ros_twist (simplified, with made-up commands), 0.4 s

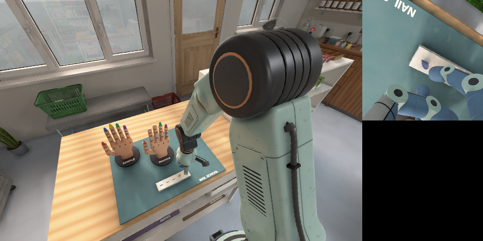R 352 -4 79, 0 0 -100, 0 100 0, 26, tips 0 28 101, 15 9 147, -15 9 147. Base. Camera 47 173 712, 66 -32 -68, -44 -90 0

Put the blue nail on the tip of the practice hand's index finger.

twist: {linear: {x: 0.000, y: 0.000, z: -0.025}, angular: {x: 0.00, y: 0.00, z: 0.00}}
gripper: {position: 0.026}
thumb: {thumb_x: 0.000, thumb_y: 0.001, thumb_z: 0.004}
index: {index_x: 0.000, index_y: 0.000, index_z: 0.000}
middle: {middle_x: 0.000, middle_y: 0.000, middle_z: 0.000}
cmd_vel: {linear: {x: 0.000, y: 0.000}, angular: {z: 0.000}}
